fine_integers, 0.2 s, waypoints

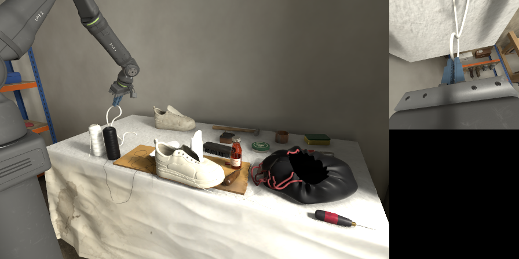R 612 210 795, 1 59 -81, -100 -2 -3, 5. Camera -187 -683 1036, 83 45 -34, 47 -88 -4
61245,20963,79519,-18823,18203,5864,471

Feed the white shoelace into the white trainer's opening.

58722,19553,83018,-19437,17682,6074,0
